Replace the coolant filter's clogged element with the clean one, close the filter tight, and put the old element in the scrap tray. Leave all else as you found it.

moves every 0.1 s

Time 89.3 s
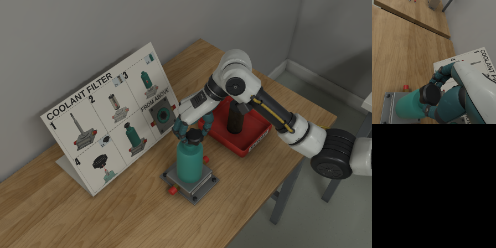C551 R510715412500600500407500463037t515522624i524575625m507574625r490543556l478542551e593700384

R491493512500485500500
R494495507500491501500
R498497502500496501500
hold
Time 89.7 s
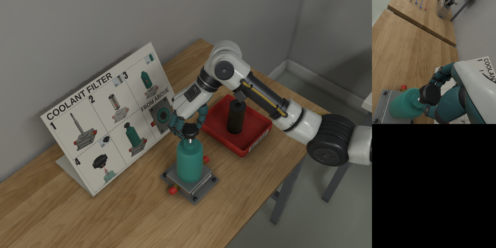C551 R507714416500600500412500453037t515522624i524575625m507574625r490543556l478542551e590690387

hold
hold
R501499499
R502501500
R502503500
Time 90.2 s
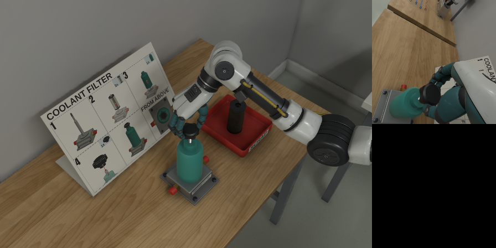C551 R508714416500600500412500453037t515522624i524575625m507574625r490543556l478542551e590691388

R502504500
R502504499
R501504499
R501504498
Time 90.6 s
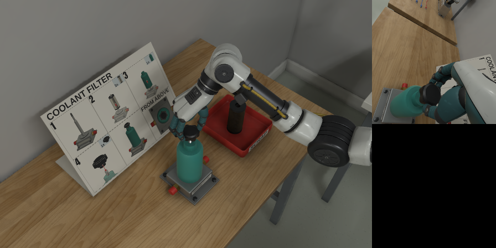C551 R508717416500600500412500453037t515522624i524575625m507574625r490543556l478542551e590692388

R501503498
R501503498
R501503499
R501504499
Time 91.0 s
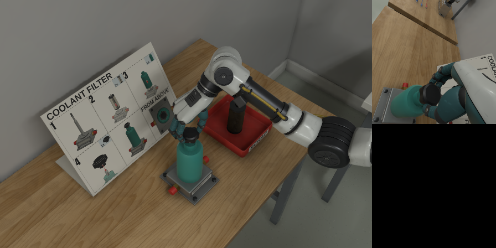C551 R508719416500600500412500453037t515522624i524575625m507574625r490543556l478542551e591693388

R501503499
R501501498
Rt502532489
hold
hold
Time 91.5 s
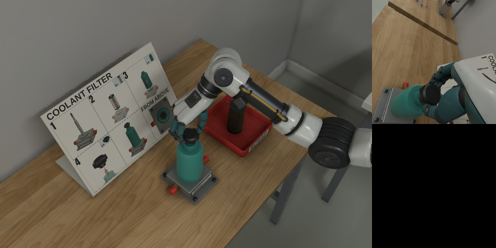C551 R508720416500600500412500453037t516522624i524575625m507574625r490543556l478542551e591693387

R500499498500521500500
R500500497500542500500
R500500497500554500500t502533489
R499500497500558500500
